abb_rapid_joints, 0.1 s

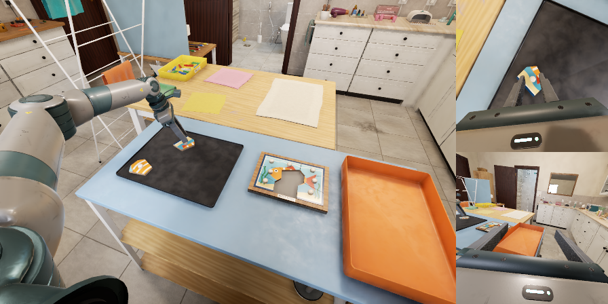R joints -44 24 66 141 112 -48 138, 339 -449 272, 93 36 -7, 36 -93 -3, 128. L joints 75 59 -86 62 -75 65 -53, 703 532 51, 23 -29 -93, -77 -64 0, 38. Torso joints 705. Base. Head 26 43. Camera 127 37 637, 66 32 -68, 44 -90 0
T_ROB_R: MoveAbsJ [-44.3,23.7,66.1,140.7,112.0,-48.1,138.5], vmax, fine, tool0;
T_ROB_R: g_MoveTo 128.0;
T_ROB_L: MoveAbsJ [75.4,59.3,-86.4,62.4,-74.8,64.7,-52.9], vmax, fine, tool0;
T_ROB_L: g_MoveTo 37.6;
Set_torso [705.4];
Set_base [0.0,0.0,0.0];
Set_head [25.9,42.6];

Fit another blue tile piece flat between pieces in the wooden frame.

T_ROB_L: MoveAbsJ [75.3,59.1,-86.4,62.3,-74.8,64.6,-52.9], vmax, fine, tool0;
Set_head [25.8,42.6];
